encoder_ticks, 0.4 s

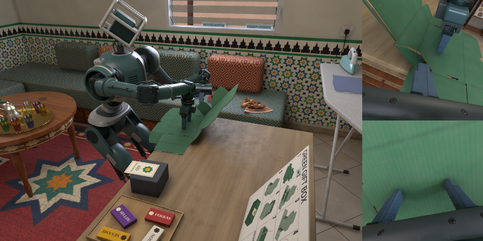R joints 96 17 -104 99 -83 77 -104, 403 -16 15, -5 0 -100, -7 100 0, 80. L joints 14 37 -3 115 91 -81 134, 425 161 70, 21 -85 -49, -97 -23 0, 0. Torso joints 290. Base. Camera 893 -1221 725, -35 81 -47, 92 39 -2
3136,2242,862,3177,1100,2928,866,80,2211,2466,2011,3355,3084,1125,3573,0,290,0,0,2048

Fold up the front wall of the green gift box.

3131,2244,845,3174,1106,2910,847,80,1904,2416,2261,3462,3224,1143,3430,0,288,0,0,2048
